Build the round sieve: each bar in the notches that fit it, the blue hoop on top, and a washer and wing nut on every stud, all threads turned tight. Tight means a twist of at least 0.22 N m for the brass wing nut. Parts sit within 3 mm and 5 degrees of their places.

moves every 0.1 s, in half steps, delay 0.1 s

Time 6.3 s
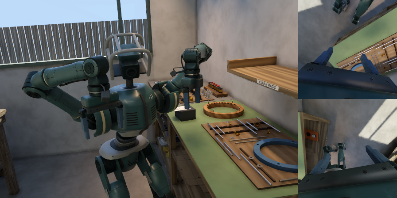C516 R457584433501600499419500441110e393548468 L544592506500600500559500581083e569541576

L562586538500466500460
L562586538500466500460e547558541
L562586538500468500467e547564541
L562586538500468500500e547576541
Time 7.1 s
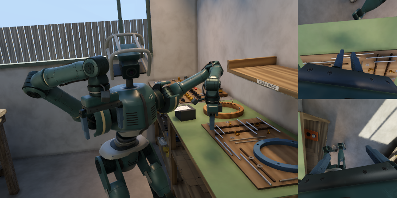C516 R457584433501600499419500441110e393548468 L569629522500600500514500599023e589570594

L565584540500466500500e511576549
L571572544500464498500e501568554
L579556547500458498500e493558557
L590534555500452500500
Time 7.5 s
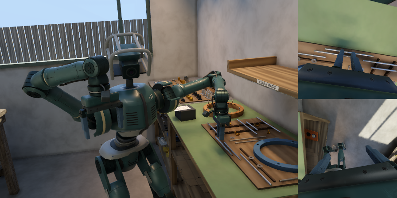C516 R458584433500600499419500441110e393548468 L583646531500600500489500599023e592585605

L596514558500450500500
L598502560500450498500
L598498560502448498500
L598498560502446500500
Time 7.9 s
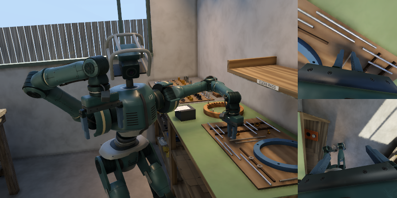C516 R457584433500600499419500441110e393548468 L601650543500600500456500590023e588595617

L598500560500448500500
L598500558500448498500
L598500560500448498500
L598498560500448498500
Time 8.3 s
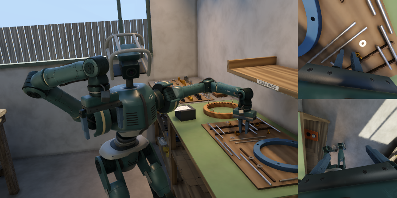C516 R457584433500600499419500441110e393548468 L621650556500600500425500567023e586598621

L598498560500448498500
L600498558500448500500
L598498556500448500500
L596500556500450498500
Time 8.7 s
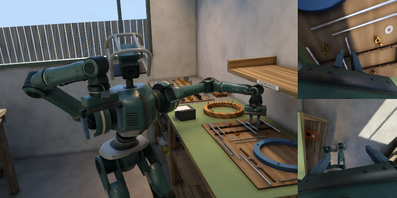C516 R457584433500600499419500441110e393548468 L641650569499600500406499534023e587597620

L591500552502452498500
L581500545502458498500e522478440
L568498536500466498500e520482439
L550498525500476498500
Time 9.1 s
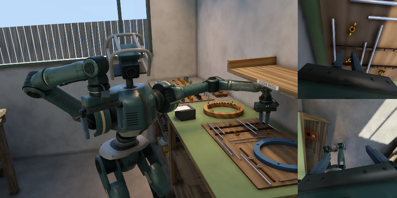C516 R457584433500600499419500441110e393548468 L659651581499600500400499500023e591594610

L531500516500484498500
L516500507
hold
hold
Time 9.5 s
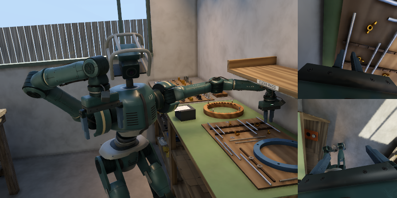C516 R457584433500600499419500441110e393548468 L667650585500600500401500487023e594593602

L500500498
hold
hold
L504510496
L508522494502498500500
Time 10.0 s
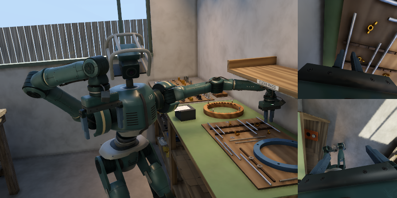C516 R457584433500600499419500441110e393548468 L667650585500600500401500487023e594593601

L506528494
L502526498
hold
hold
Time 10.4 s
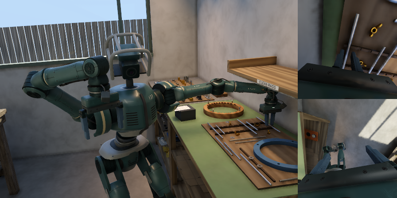C516 R457584433500600499419500441110e393548468 L668655584500600501401500487023e595595599

L502500500
L502500500500500500478
L500500500
hold
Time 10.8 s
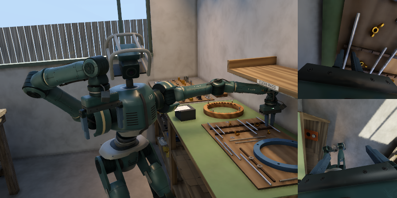C516 R457584433500600499419500441110e393548468 L668656584500600501401500487022e595595598

hold
hold
hold
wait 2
L496482502
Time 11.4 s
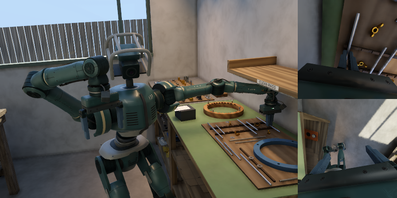C516 R457584433500600499419500441110e393548468 L668656584500600501401500487007e595595599

L488464505500502500500
L465464514500506500500
L439478522502510500500
L418490531502514502500
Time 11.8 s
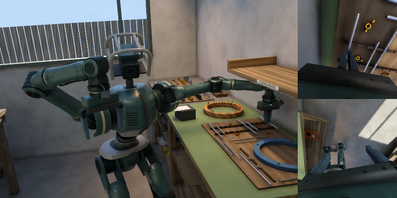C516 R457584433500600499419500441110e393548468 L663650586500600501401500490007e593593605

L408492532502516502500
L408494532502514502500
L416496529502512502500
L435498524502510502500e463546544
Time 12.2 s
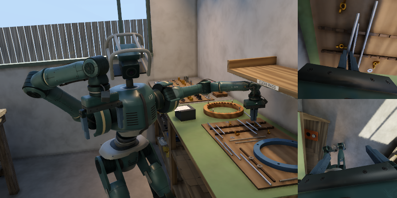C516 R457584433500600499419500441110e393548468 L645649592501600502400501500007e582602627

L455498515502508502500
L476498507
hold
L498500500
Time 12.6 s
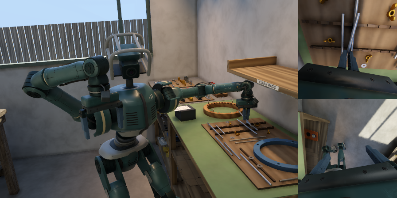C516 R457584433500600499419500441110e393548468 L637649594500600504400500504007e576609634

hold
hold
B494503500
B483509500
B468517500
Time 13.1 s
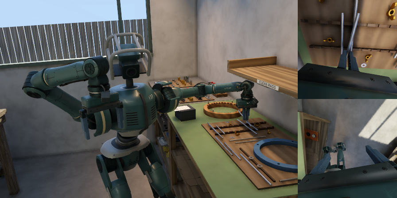C516 R457584434500600499419500441110e393548468 L637649595500600504400500504007e576609634

B457524500
B450528500
B449528500
B452526500
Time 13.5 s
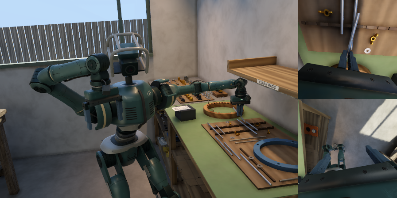C516 R455584455500600499419500441110e391548486 L634649616500600503400500504007e574609652

B460522500
B472515500
B487507500
hold
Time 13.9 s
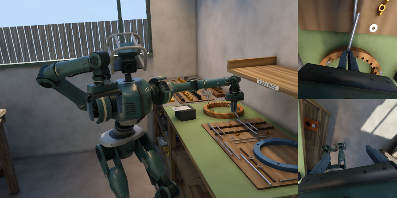C516 R452584473500600499419500441110e388548506 L632649634500600503400500504007e571609672

hold
hold
hold
hold
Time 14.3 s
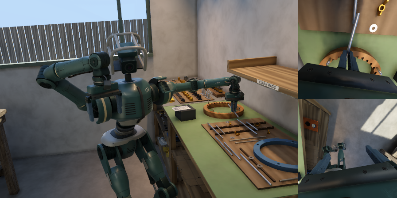C516 R452584472500600499419500441110e388548506 L632649633500600504400500504007e571609672

hold
L499494516
L496488536
L494482559
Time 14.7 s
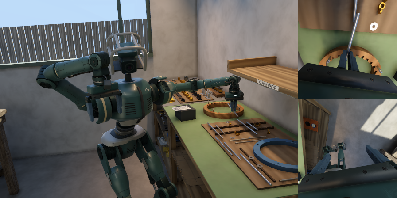C516 R452584472500600499419500441110e388548506 L631648635500600503400500504007e571609673

L492478573e475510524
L491476583e470498530
L491474587e468486532
L493476581e472482528
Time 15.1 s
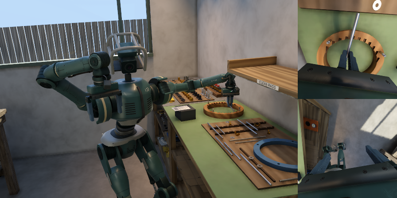C516 R452584472500600499419500441110e388548506 L630644650500600503400500504007e566611678

L494482566e473482524
L496500540e481482517
L499514520
hold
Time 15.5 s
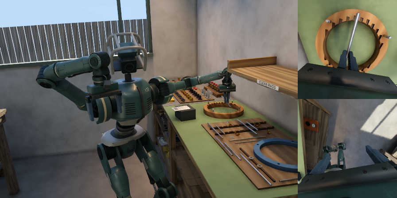C516 R452584472500600499419500441110e388548506 L628641662500600503400500504007e560607683

hold
L498500500
hold
L500500500
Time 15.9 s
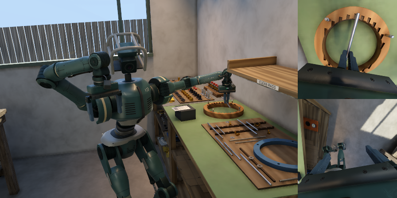C516 R452584472500600499419500441110e388548506 L628643663500600503400500504007e560607683

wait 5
L500498498
hold
hold
L500500500
hold
L500502500
L500514498500502500500e500492502
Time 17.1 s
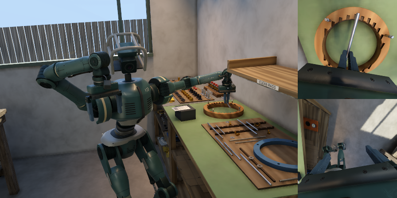C516 R452584472500600499419500441110e388548506 L628643662500600503400500504007e560607683

L502526498e498484504
L502532498
L500532500500500500500
L500528500
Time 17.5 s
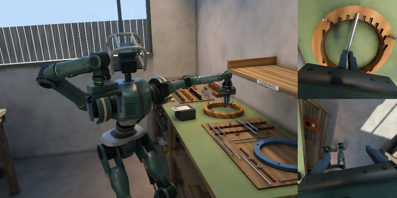C516 R452584472500600499419500441110e388548506 L629647662500600504400500505007e559605684

L500522498
L500514496
L500510496498500500500
L500510498494500500500
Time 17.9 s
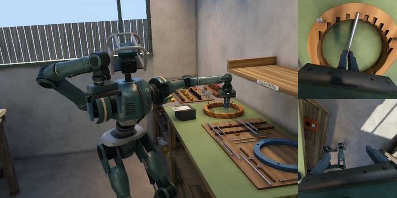C516 R452584472500600499419500441110e388548507 L629652662500600504400500505007e559605684

L500510500492500500500
hold
hold
hold
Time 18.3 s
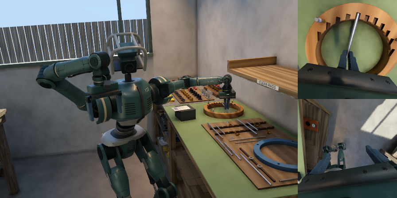C516 R452584472500600499419500441110e388548507 L629654661500600500400500505007e558605684

hold
hold
L500502500500500500510
L500502500500500500505
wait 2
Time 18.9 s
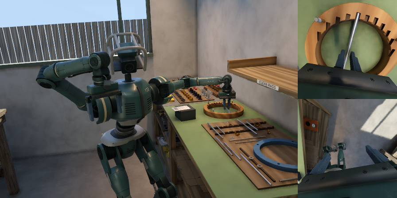C516 R452584472500600499419500441110e388548507 L629654661500600500400500505013e558605684

hold
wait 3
L498484500
L500470496
L501472482
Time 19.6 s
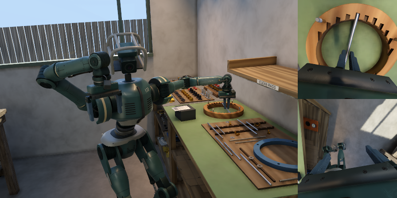C516 R452584472500600499419500441110e388548507 L628652661500600500400500505012e558605684

L504482460500498500500
L504492434500496500500e525502480
L507496411500494500510
L508500399500494500500
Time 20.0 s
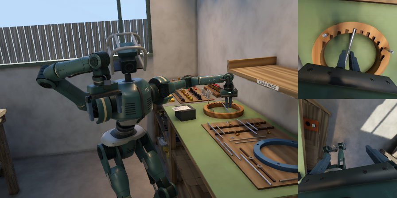C516 R452584472500600499419500441110e388548507 L629649651500600500400500503012e561605682

L508502395500494500500
L505502393500494500500
L505500393498492500500
L507502393498492500500
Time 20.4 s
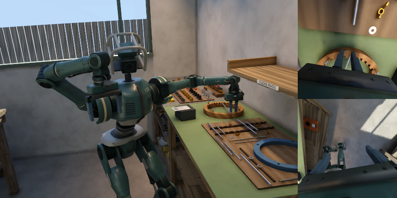C516 R452584472500600499419500441110e388548506 L631649630500600500400500498022e570602674

L507502393500494500500
L507502393500494500500
L507502393498494500500
L507502393498494500500
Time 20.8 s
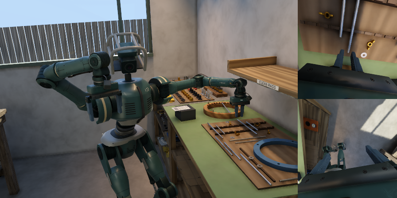C516 R452584472500600499419500441110e388548506 L633649608500600500400500493022e580599662

L506502395500494500500e533486422
L506502401500494500500e527484424
L505500416500494498500
L504502438
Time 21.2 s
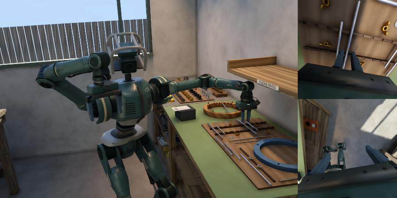C516 R452584472500600499419500441110e388548506 L635649587499600500401499489022e587597646

L503502458
L503502480498498500500
L500500494
hold
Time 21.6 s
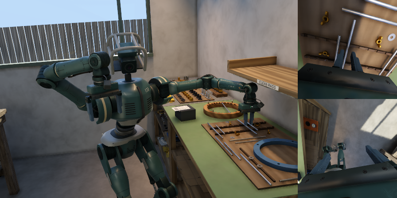C516 R452584472500600499419500441110e388548507 L636650579500600500401500487022e589596638

hold
hold
L502512504
L502524506
L502532506
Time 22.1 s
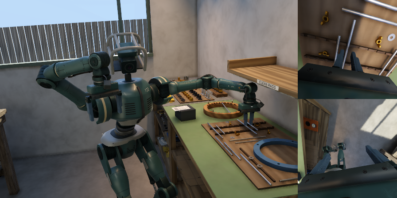C516 R452584472500600499419500441110e388548507 L636650579500600500401500487022e589596638

L500528502
L500516500
L500506500
hold
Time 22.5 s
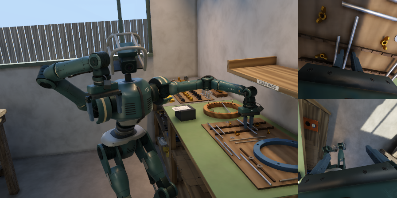C516 R452584472500600499419500441110e388548507 L636655580500600500401500487022e589598639

L500500500
L500500500500500500478
hold
hold
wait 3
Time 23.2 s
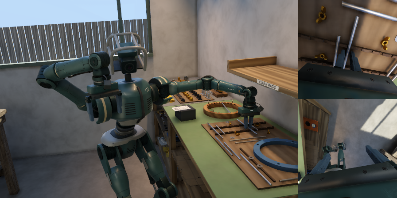C516 R452584472500600499419500441110e388548507 L636656580500600500401500487013e589598639

hold
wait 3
L500480506
L501462516
L501462546502504500500
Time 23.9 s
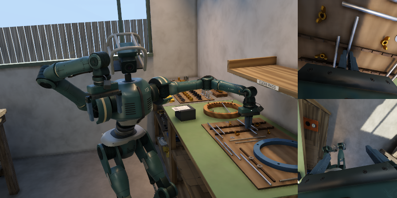C516 R452584472500600499419500441110e388548507 L636655581500600500401500487007e589597639

L499476580502506500500
L498488602502506500500
L499490612502506500500
L499492614502506500500
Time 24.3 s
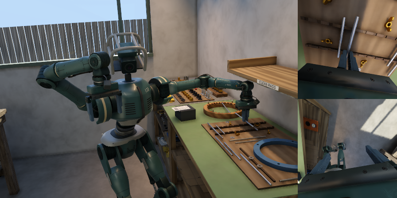C516 R452584472500600499419500441110e388548506 L635649595500600501401500490007e586598650

L499494612502508500500
L501494614502508500500
L501494614502506500500
L499494614502506500500
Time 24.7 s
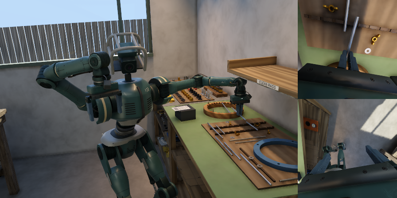C516 R452584472500600499419500441110e388548506 L635648618501600501400501496007e578600665

L499494614504508500500e459514547
L499494614504508502500e460520541
L499494612502506502500
L498496604502506500500
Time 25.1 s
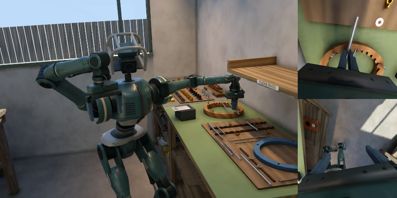C516 R452584472500600499419500441110e388548506 L634647642500600503400500501007e569603675

L500498592
L500508564504504500500
L500518532
L501514510
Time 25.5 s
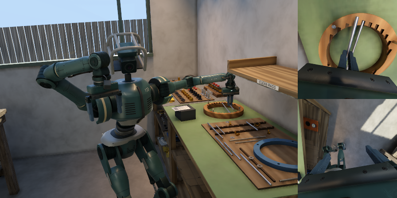C516 R452584472500600499419500441110e388548506 L634647660500600503400500504007e563605680

hold
hold
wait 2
L500510500498500500500
L498520502498500502500
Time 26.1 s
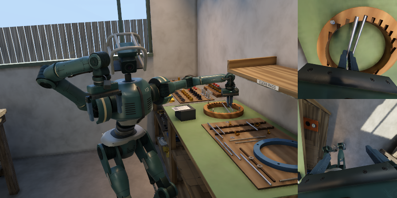C516 R452584472500600499419500441110e388548506 L634649662500600504400500505007e563605681

L498522500498500502500
L500516496498500500500
L500512496494500500500
L500510498492500500500
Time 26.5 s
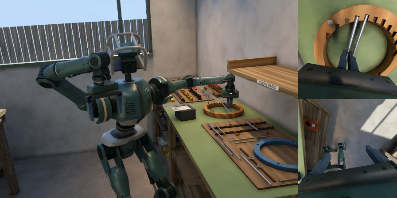C516 R452584472500600499419500441110e388548506 L634653661499600503400499505007e563605681

hold
L500502502
hold
hold
hold
